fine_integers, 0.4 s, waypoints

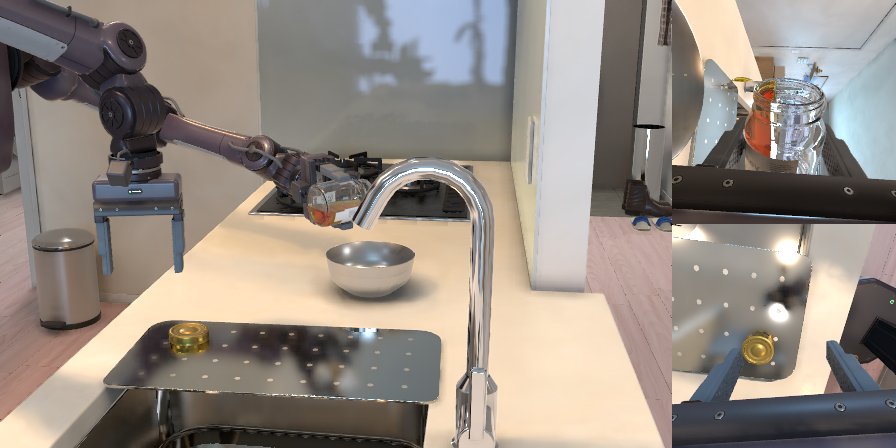R 485 -37 136, 0 0 -100, -89 -46 0, 84. L 644 285 163, 74 -67 -2, -3 -6 100, 68. Camera 1168 -953 495, -38 88 -26, 92 40 -1
48460,-3667,13619,-26875,16262,53,8368,64368,28512,16315,15125,6141,6974,6807

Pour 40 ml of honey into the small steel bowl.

48418,-3668,13635,-26870,16258,50,8368,64494,28744,16842,14580,6655,6349,4540
